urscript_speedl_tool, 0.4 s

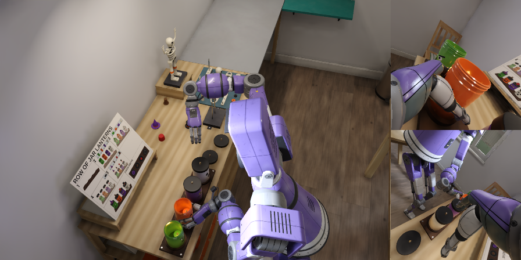R -62 1277 1049, -2 100 -2, 8 -1 -100, 96, tips 15 -12 123, 21 104 125, 4 106 126, -13 107 122. L -143 1491 731, -87 37 32, 34 0 94, 96, tips 15 9 124, 21 -103 125, 4 -103 126, -12 -103 121. Base. Camera 1552, -4 77 64, 100 6 0

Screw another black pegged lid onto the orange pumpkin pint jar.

speedl(in_tool([0.075, -0.046, 0.243, 0.01, 0.02, -1.03]), a=5) # right
rq_move(0) # right
set_thumb([0.000, 0.000, 0.000]) # right
set_index([0.000, 0.000, 0.000]) # right
set_middle([0.000, 0.000, 0.000]) # right
set_ring([0.000, 0.000, 0.000]) # right
speedl(in_tool([0.002, 0.001, 0.000, 0.00, 0.00, 0.00]), a=5) # left
rq_move(0) # left
set_thumb([0.000, 0.000, 0.000]) # left
set_index([0.000, 0.000, 0.000]) # left
set_middle([0.000, 0.000, 0.000]) # left
set_ring([0.000, 0.000, 0.000]) # left
set_base([0.000, 0.000, 0.000])
